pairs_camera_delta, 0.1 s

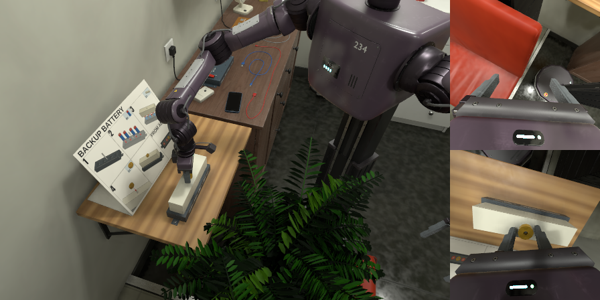R -130 86 1160, -1 68 74, 0 74 -68, 41. L 557 276 863, -57 59 58, -11 -75 65, 110. Base. Camera 1879, 1 -68 -74

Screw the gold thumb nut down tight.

R: position x=+1 y=+0 z=-1 rotation rx=+0.2 ry=-9.1 rz=-10.0 | L: position x=+0 y=+0 z=+0 rotation rx=-0.1 ry=+0.0 rz=+0.0 | base forward=+0 left=+0 turn_left=+0.0
